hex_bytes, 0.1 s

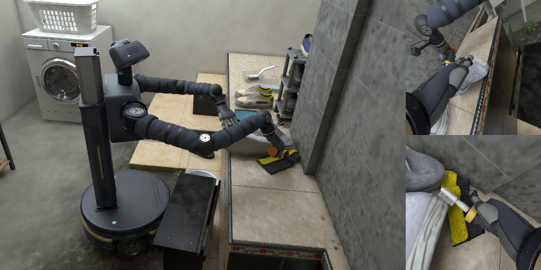R 385 841 1192, -15 99 4, 96 16 -22, 0, tips 65 97 77, 21 45 89, 5 40 84, -11 39 79, -29 45 71. L 164 813 1364, 10 98 -14, -51 17 84, 30, tips 55 -104 75, 26 -143 97, 3 -155 99, -18 -144 97, -40 -123 85. Base. Camera 1564, 3 53 85, 100 -6 0

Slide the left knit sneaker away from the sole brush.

80B82C82B8807E8806FFF800800800800800800800800800800800800800800800800800800800800800D74800800800800800800800800800800800800800800800800800800
